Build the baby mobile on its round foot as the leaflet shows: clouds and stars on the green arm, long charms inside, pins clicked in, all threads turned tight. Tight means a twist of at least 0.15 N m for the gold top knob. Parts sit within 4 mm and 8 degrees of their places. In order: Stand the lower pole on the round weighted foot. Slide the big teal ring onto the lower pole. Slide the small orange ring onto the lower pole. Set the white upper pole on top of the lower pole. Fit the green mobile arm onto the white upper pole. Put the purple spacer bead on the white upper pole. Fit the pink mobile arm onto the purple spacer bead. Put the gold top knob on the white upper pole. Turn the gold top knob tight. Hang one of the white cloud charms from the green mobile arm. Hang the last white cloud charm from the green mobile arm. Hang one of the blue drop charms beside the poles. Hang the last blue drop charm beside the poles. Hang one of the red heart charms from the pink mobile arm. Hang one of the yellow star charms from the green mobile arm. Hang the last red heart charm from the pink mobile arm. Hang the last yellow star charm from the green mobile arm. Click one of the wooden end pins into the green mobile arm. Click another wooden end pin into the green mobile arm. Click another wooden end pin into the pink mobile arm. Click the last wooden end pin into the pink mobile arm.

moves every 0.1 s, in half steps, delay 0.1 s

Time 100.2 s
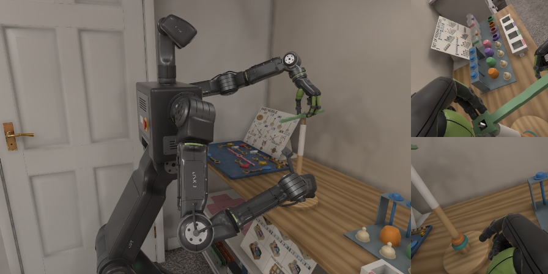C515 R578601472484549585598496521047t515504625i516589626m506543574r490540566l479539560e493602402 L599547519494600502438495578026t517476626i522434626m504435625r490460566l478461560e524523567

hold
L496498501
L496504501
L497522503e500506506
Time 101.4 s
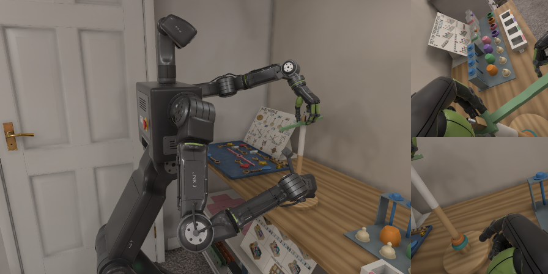C515 R578601472484549586598496521047t515504625i516589626m506543574r490540566l479539560e493602402 L599555519495600503437495577026t517476626i522434626m504435625r490460566l478461560e523526571

Lt500501500i500498500m500499500
L496500501t501503500i500496500m500497500
Lt500507499i500492500m500492500
Lt499507499i501492500m501490500
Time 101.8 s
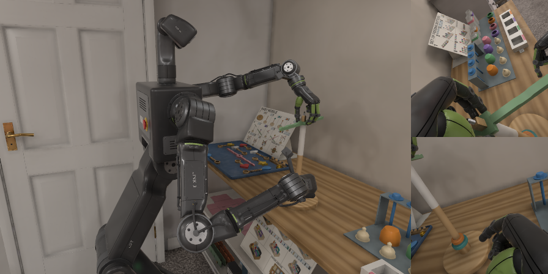C515 R578601472484549586598496521047t515504625i516589626m506543574r490540566l479539560e493602402 L599555519495600502437495577032t517479626i522432626m504433625r490460566l478461560e523526571

Lt498503499i501495500m502494500
Lt498499500i501499500
L496486501t499497500
L498460501i501500500e500468485
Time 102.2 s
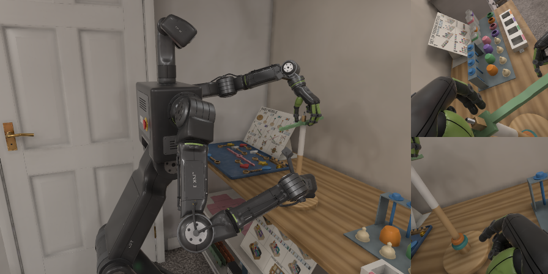C515 R578601472484549586598496521047t515504625i516589626m506543574r490540566l479539560e493602402 L599555519495600502437495577045t516484625i523424626m506424625r490460566l478461560e523526571

L499432503498500501500
L499408509497496503500
L495404532492486507500
L489422575484468515500
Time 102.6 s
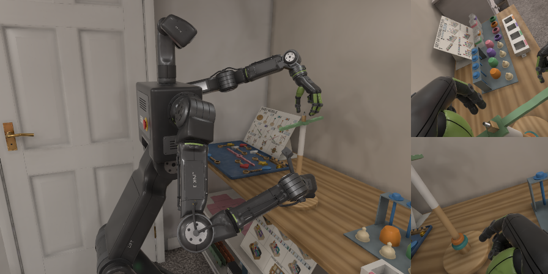C515 R578601472484549586598496521047t515504625i516589626m506543574r490540566l479539560e493602402 L600542520494600501436495577043t516482625i524425626m506424625r490460566l478461560e523517566

L482448614478454521500
L476470632475448523500
L471490634477446524500e462508588
L467508629481446523500e456514590
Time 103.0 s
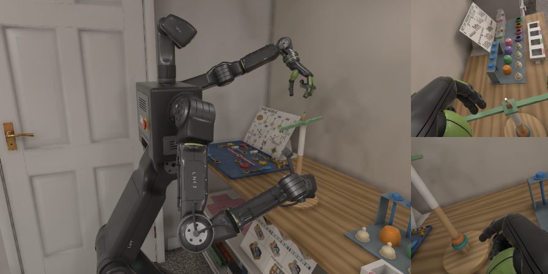C515 R578601472484549586598496521047t515504625i516589626m506543574r490540566l479539560e493602402 L596530540483597483416495554043t516482625i524424626m506424625r490460566l478461560e518513576

L463520624485446521500e451522588
L457530620487448522500e449528582
L454538617489450521500e442528576
L451546616491450521500e435528570
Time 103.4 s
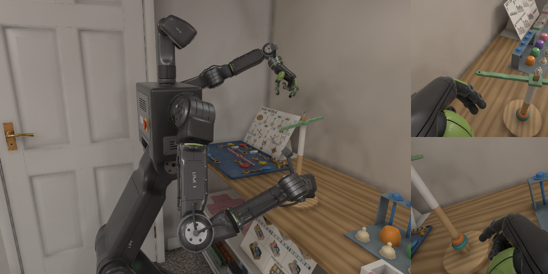C515 R578601472484549586598496521047t515504625i516589626m506543574r490540566l479539560e493602401 L589534567478590463403484518043t516482625i524424626m506424625r490460566l478461560e507518596

L448552613493452520500e434528562
L444554608497454519500
L439558601498454518500
L437562596500454517500
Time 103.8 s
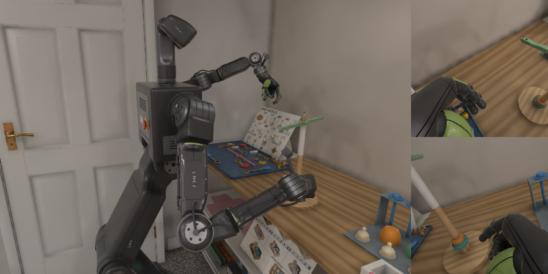C515 R578601472484549586598496521047t515504625i516589626m506543574r490540566l479539560e493602401 L578545591482585450406470483043t516482625i524424626m506424625r490460566l478461560e493524611

L435564592502456516500
L434566590503458518500e434520530
L431568587505458517500e433512526
L430568583506458515500e432516523
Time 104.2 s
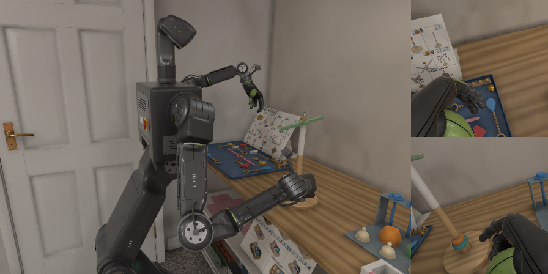C515 R578601472484549585598496521047t515504625i516589626m506543574r490540566l479539560e493602401 L564559612489583446422459453043t516482625i524424626m506424625r490460566l478461560e477530620

L426568580508460514500
L425568577510460515500
L422566576512460515500
L421566574514462514500
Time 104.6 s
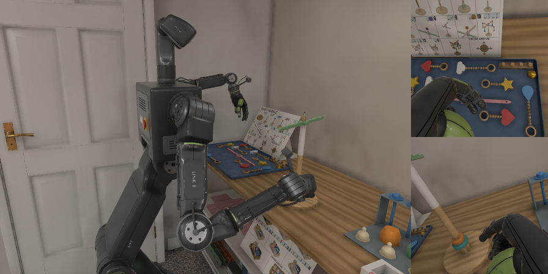C515 R578601472484549585598496521047t515504625i516589626m506543574r490540566l479539560e493602402 L549575630496585448446455429043t516482625i524424626m506424625r490460566l478461560e462534624

L420566574516462513500
L419564573516462513500
L416562571518462512500
L416558570521464511500
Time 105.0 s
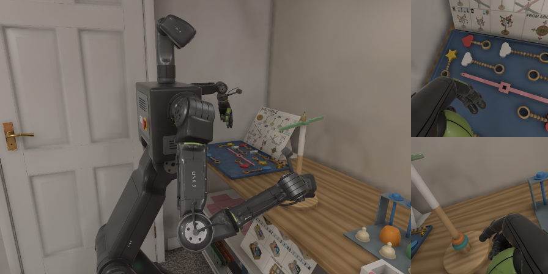C515 R578601472484549585598496521047t515504625i516589626m506543574r490540566l479539560e493602402 L532590647501590457473459413043t516482625i524424626m506424625r490460566l478461560e450537625

L416560570522464513500
L416558570524464512500
L416558570528464511500e469500497
L416558570529466508500
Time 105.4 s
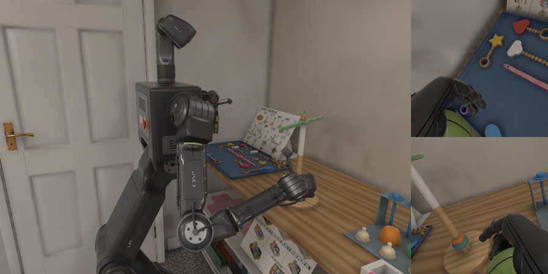C515 R578601472484549585598496521047t515504625i516589626m506543574r490540566l479539560e493602402 L513604664503596473502473404043t516482625i524424626m506424625r490460566l478461560e441539625

L419560566529468508500
L426568559529470508500
L445570545524478506500
L470568522512488504500
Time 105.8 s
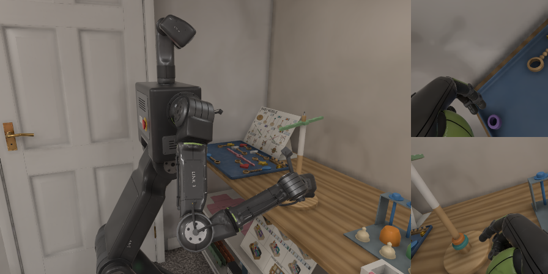C515 R577600472484549585598496521047t515504625i516589626m506543574r490540566l479539560e493602402 L496618679501600495527495404043t516482625i524424626m506424625r490460566l478461560e438541624

L491554506
L499526498
L499504496
hold
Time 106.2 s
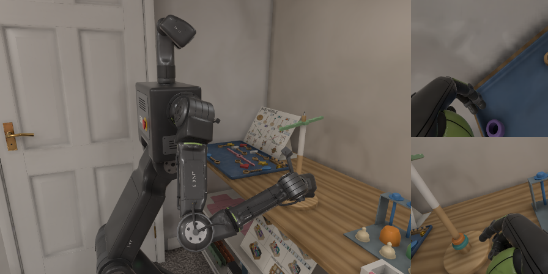C515 R578601472484549585598496521047t515504625i516589626m506543574r490540566l479539560e493602402 L492630683499600500532500405043t516482625i524424626m506424625r490460566l478461560e441545624

hold
hold
hold
L503496497
hold
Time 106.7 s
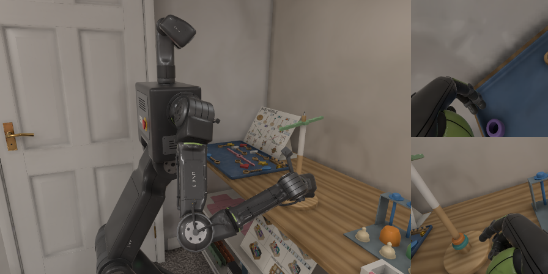C515 R577601472484549585598496521047t515504625i516589626m506543574r490540566l479539560e493602402 L492630683499600500532500405043t516482625i524424626m506424625r490460566l478461560e441545624

L503496497
hold
hold
L499500496t499498500i500503500m500501500
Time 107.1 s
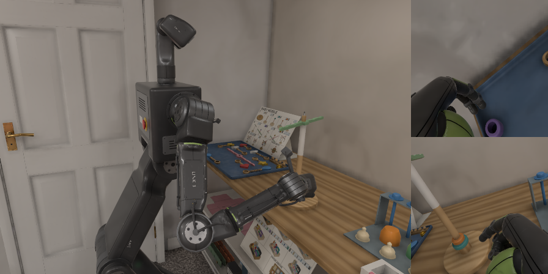C515 R578601472484549585598496521047t515504625i516589626m506543574r490540566l479539560e493602402 L492629683499600500532500405043t516482625i524424626m506424625r490460566l478461560e442545624

L499516496t500495499i500504499m500502499
L499534496t500487498i499507499m500506499r500500498l501500498
L499538498502500499500t500499500i500500499m500502500r499500500l501500500
L499532498i500498500r500500501
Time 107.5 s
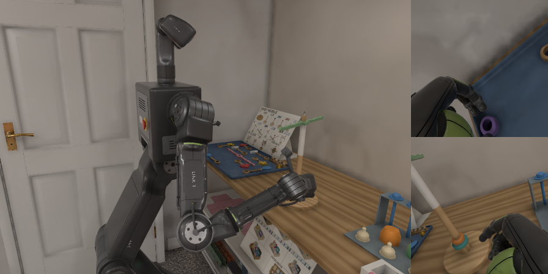C515 R577601472484549585598496521047t515504625i516589626m506543574r490540566l479539560e493602402 L492635682499600500532500405029t515474624i523430625m506428625r490460565l479461559e443547624

L499518496l500500501
hold
Lt500501500
hold
Lt501491500i498507500m498508500
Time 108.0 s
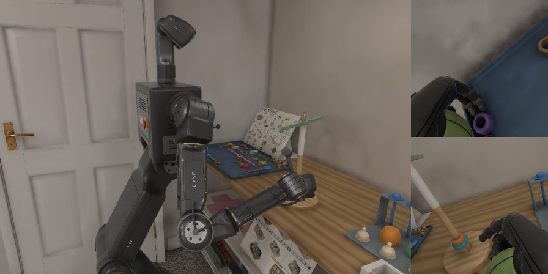C515 R578601472484549585598496521047t515504625i516589626m506543574r490540566l479539560e493602402 L492638682499600501532501405036t515479625i523427625m506428625r490460566l479461560e445549624

Li498509500m498509500
Li498508500
Lt500496500i499505500m500504500
Lt501493499i499508500m500505500
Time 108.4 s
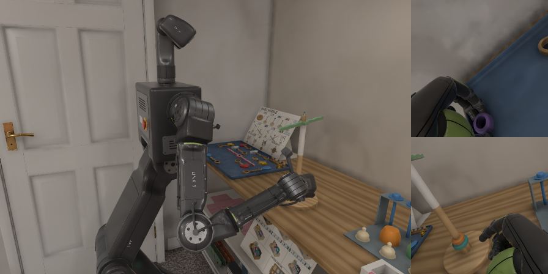C515 R578601472484549585598496521047t515504625i516589626m506543574r490540566l479539560e493602402 L492638682499600501532501405024t516473625i522433626m504435626r490460566l479461560e445549624

Lt501490498i499510499m500506499
L499498498t501487496i499511497m500506498
Lt501483494i499511496m501505497
Lt501481494i499508497
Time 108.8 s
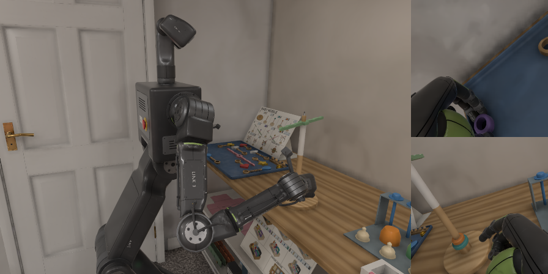C515 R578601472484549585598496521047t515504625i516589626m506543574r490540566l479539560e493602402 L492638682499600501532501405022t516474625i521436627m504437626r490460566l479461560e445549624

Lt502478492i500507497m501504496
hold
hold
hold
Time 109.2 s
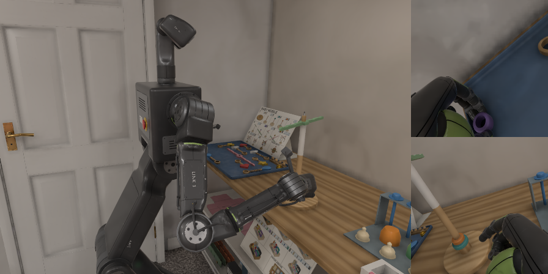C515 R578601472484549585598496521047t515504625i516589626m506543574r490540566l479539560e493602402 L492638682499600501532501405022t516470624i521433626m504434625r490460566l479461560e445549624

L499468498
L503436497500502500500
L518414486499506503500
L541406473497514503500
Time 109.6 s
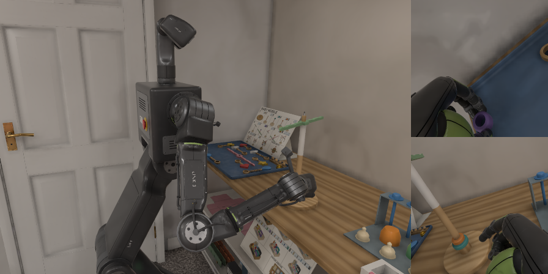C515 R578601472484549585598496521047t515504625i516589626m506543574r490540566l479539560e493602402 L493632682499600501531501405022t516470623i521432626m504434625r490460566l479461560e442547624

L566408461494522507500e508472503
L582418453492526507500
L592424445492528507500
L591426441492530507500
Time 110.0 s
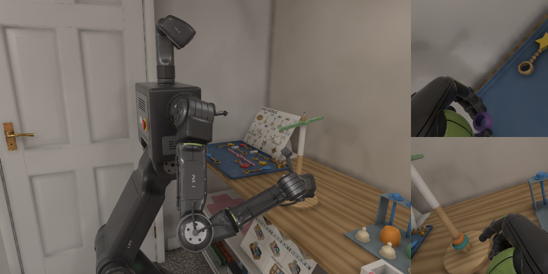C515 R577601472484549585598496521047t515504625i516589626m506543574r490540566l479539560e493602401 L506613675495600497517498402022t516470623i521432626m504434625r490460566l479461560e443541625

L588428440494530507500
L585430439493530505500
L586430434493530505500
L584432430494530502500e557476497
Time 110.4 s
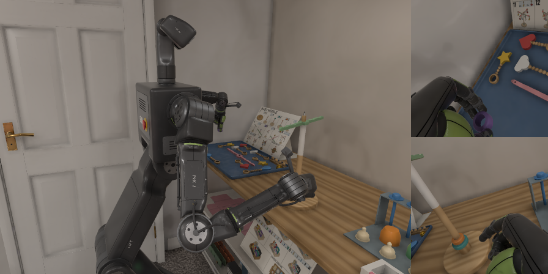C515 R578601472484549585598496521047t515504625i516589626m506543574r490540566l479539560e493602401 L525598662489599494495493400022t516470623i521432626m504434625r490460566l479461560e454538625

L583434427494530502500
L580432424494532502500
L574434421494532500500
L573434418494530500500
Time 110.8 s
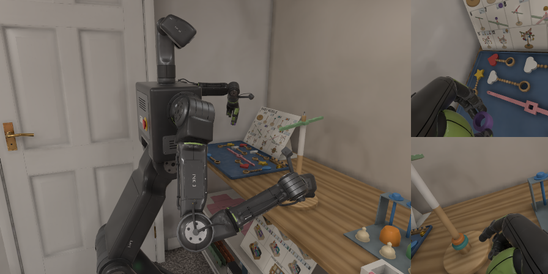C515 R578601472484549585598496521047t515504625i516589626m506543574r490540566l479539560e493602402 L543584646485599493472489405022t516470623i521432626m504434625r490460566l479461560e466534623

L570434415494530500500e558470479
L567436414495530498500e553466477
L564436411494530496500
L562438407494530496500
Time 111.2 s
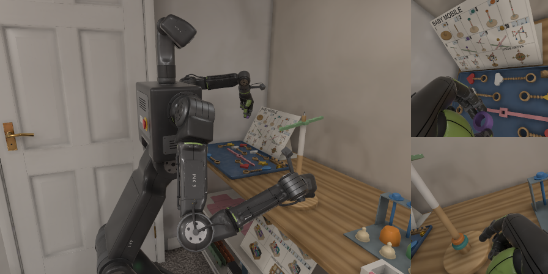C515 R578601472484549585598496521047t515504625i516589626m506543574r490540566l479539560e493602402 L559570628484598492451485414022t516470623i521432626m504434625r490460566l479461560e478527619

L559438404494530496500
L555440403496530495500
L552440402495530493500
L550442399495530493500e549470459
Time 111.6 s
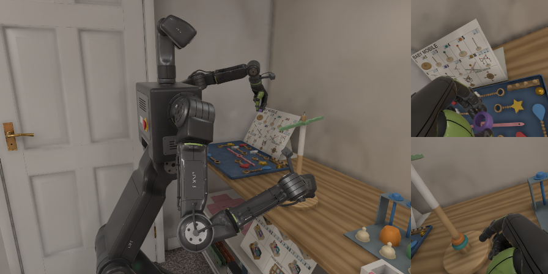C515 R578601472484549585598496521047t515504625i516589626m506543574r490540566l479539560e493602401 L573557608485598492432483428022t516470623i521432626m504434625r490460566l479461560e490522612

L548444397497530493500e547468456
L545444394498530490500e545472455
L539448392498530490500e544480453
L536448389498532490500e542478449
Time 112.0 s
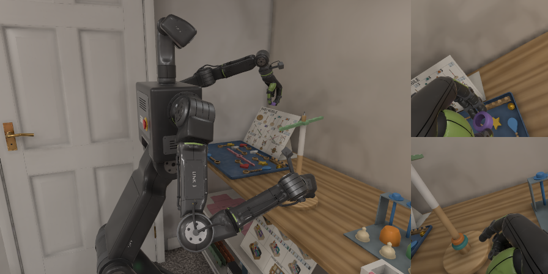C515 R578601472484549585598496521047t515504625i516589626m506543574r490540566l479539560e493602402 L584545585488599493417486446022t516470623i521432626m504434625r490460566l479461560e501516603

L532454389499532492500e539478446
L529454388498534490500e538480444
L525460383500536489500e536482443
L520468381503536490500e532484440
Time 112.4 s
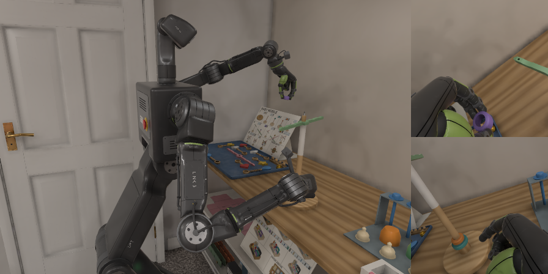C515 R578601472484549586598496521047t515504625i516589626m506543574r490540566l479539560e493602401 L592535560493600494406491468022t516470623i521432626m504434625r490460566l479461560e509511591

L517478379503540492500
L515488378503544492500
L513504385503544492500
L511522397504542494500
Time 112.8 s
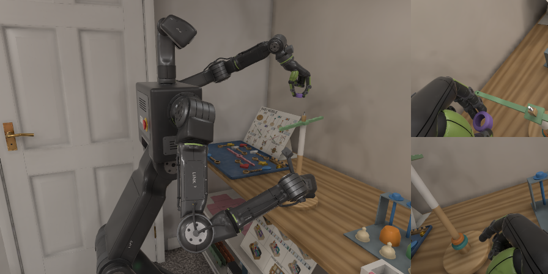C515 R578601471484549586598496521047t515504625i516589626m506543574r490540566l479539560e493602401 L597530534497600498400497498022t516470623i521432626m504434625r490460566l479461560e517509577

L506538438503526497500
L499546477499510498500e507522502
L496532500
hold
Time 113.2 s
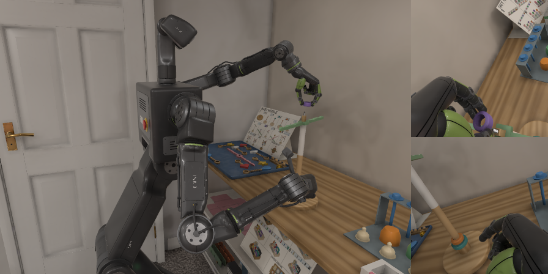C515 R578601471484549586598496521047t515504625i516589626m506543574r490540566l479539560e493602401 L599538519500600501402499519022t516470623i521432626m504434625r490460566l479461560e521513571

L497498503500500500500
hold
hold
hold
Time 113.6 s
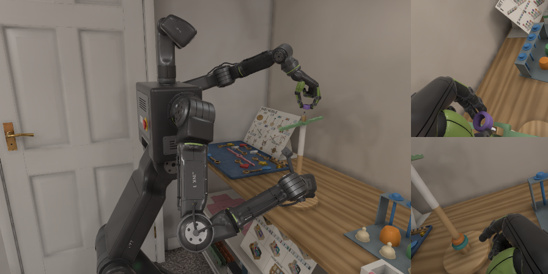C515 R578601472484549586598496521047t515504625i516589626m506543574r490540566l479539560e493602402 L599539519500600500402499519022t516470623i521432626m504434625r490460566l479461560e521514572

hold
L493498505
L491498506
hold
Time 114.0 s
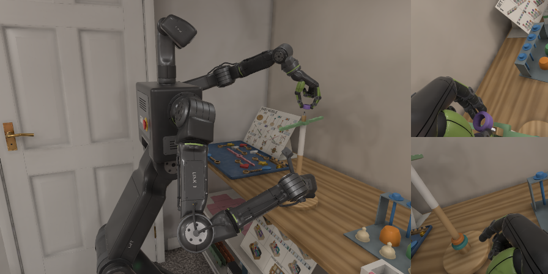C515 R578601472484549586598496521047t515504625i516589626m506543574r490540566l479539560e493602401 L599539519500600500402499519022t516470623i521432626m504434625r490460566l479461560e520514572

L497498503
hold
hold
L493512503493500494500
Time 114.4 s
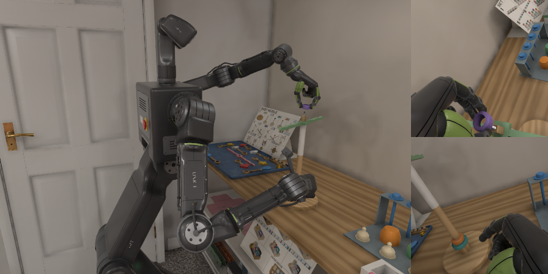C515 R578601472484549586598496521047t515504625i516589626m506543574r490540566l479539560e493602401 L599539520500600500402499519022t516470623i521432626m504434625r490460566l479461560e520514573

L487526505487500490500
L490530506488500492500
L495524504
L496518501
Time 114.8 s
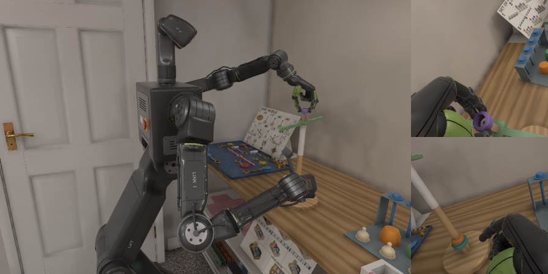C515 R578601472484549586598496521047t515504625i516589626m506543574r490540566l479539560e493602401 L598544520505600494402506519022t516470623i521432626m504434625r490460566l479461560e519519579

L497512499
L497506499
L496502501
hold
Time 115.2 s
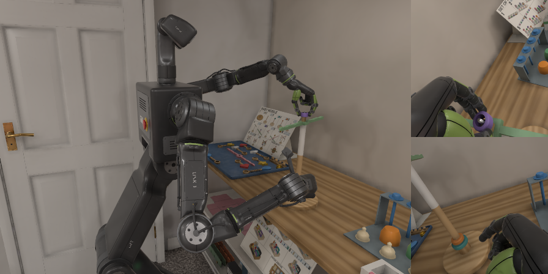C515 R578601471484549586598496521047t515504625i516589626m506543574r490540566l479539560e493602401 L598547520505600494402506519022t516470623i521432626m504434625r490460566l479461560e519521580

hold
L496508501
L496520501
L497520503
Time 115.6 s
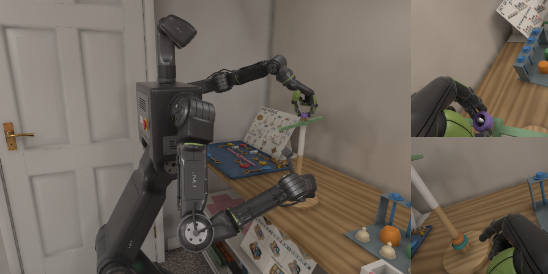C515 R578601472484549586598496521047t515504625i516589626m506543574r490540566l479539560e493602401 L598548520505600493402506519022t516470623i521432626m504434625r490460566l479461560e519522580

L497514503
hold
hold
hold
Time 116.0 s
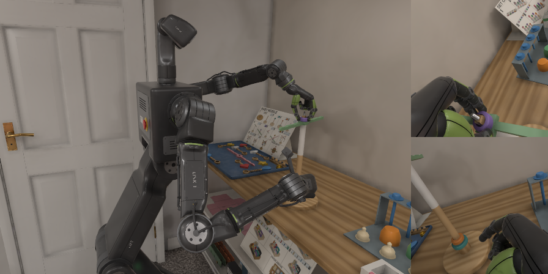C515 R578601472484549586598496521047t515504625i516589626m506543574r490540566l479539560e493602401 L598552520505600494402506519022t516470623i521432626m504434625r490460566l479461560e519524581

hold
hold
hold
L497498499
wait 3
Lt499500501i500502500m500502501
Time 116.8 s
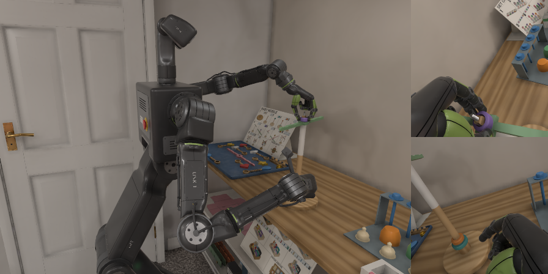C515 R578601472484549586598496521047t515504625i516589626m506543574r490540566l479539560e493602401 L598552520505600494402506519022t516470623i521432626m504434625r490460566l479461560e519524581

Lt501500500i500501500m500501500
Lt500502500i500498500m500498500
Lt500502499i499496499m500496499
Lt499505500i500494500m500493500
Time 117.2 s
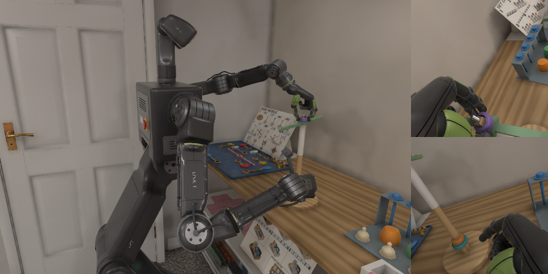C515 R578601472484549586598496521047t515504625i516589626m506543574r490540566l479539560e493602401 L598552520505600493402506519026t517473624i522431626m504432625r490460566l479461560e519524581

L496498501t499506500i501496499m501495500
L496494501t499507501i502496500m502495501
L495470504
L490444508i501499500
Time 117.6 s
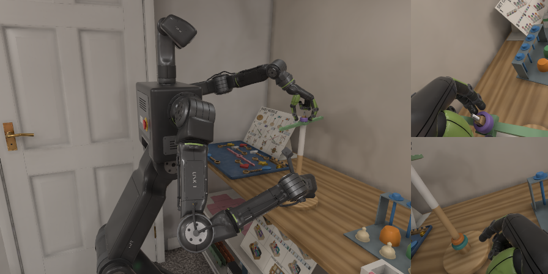C515 R578601472484549586598496521047t515504625i516589626m506543574r490540566l479539560e493602401 L598551520505600493402506519039t515480624i523425625m506425625r490460566l479461560e519524581

L481426523494502502500i501500500
L468424545486506503500t500501500e475476535
L453450578477510507500e459504570
L442486604469510510500e444538593
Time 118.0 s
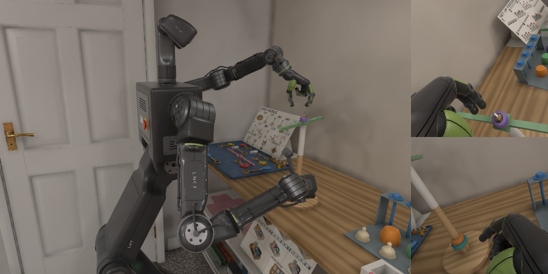C515 R578601471484549586598496521047t515504625i516589626m506543574r490540566l479539560e493602401 L593537526503599487402506521042t515481624i524425626m506425626r490460566l479461560e516518584

L445518616472506511500
L451534616480502510500
L458546611486498508500
L461552608492494507500
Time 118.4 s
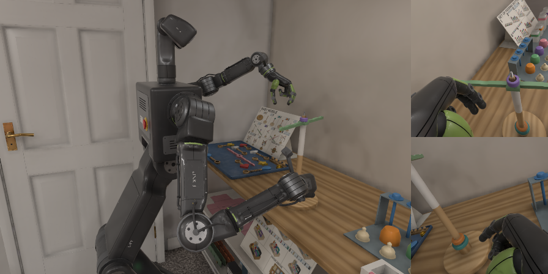C515 R578601472484549585598496521047t515504625i516589626m506543574r490540566l479539560e493602402 L582541551495595469403503524042t515482624i524425626m506425626r490460566l479461560e503528603

L462556605498490507500e434534550
L464560604504486505500e429524545
L465564602506484504500e433528537
L467568601508482503500e439528530
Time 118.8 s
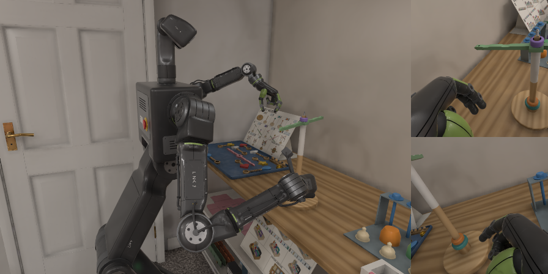C515 R578601472484549586598496521047t515504625i516589626m506543574r490540566l479539560e493602401 L574554574495595468401500515042t515482624i524425626m506425626r490460566l479461560e488536615

L471570597510480503500
L473574595511480502500
L476576593513478501500
L477580590515478500500
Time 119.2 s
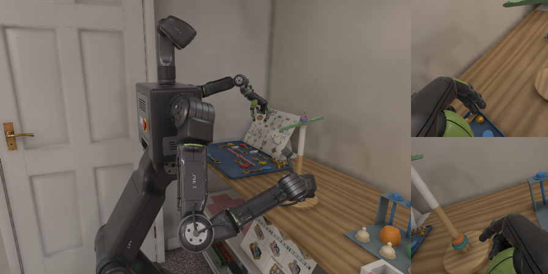C515 R578601472484549585598496521047t515504625i516589626m506543574r490540566l479539560e493602401 L568570595497597474400497500042t515482624i524425626m506425626r490460566l479461560e475542621

L477580590515478500500
L477582590516478502500
L477580589516478502500e467512504
L475580589515480500500
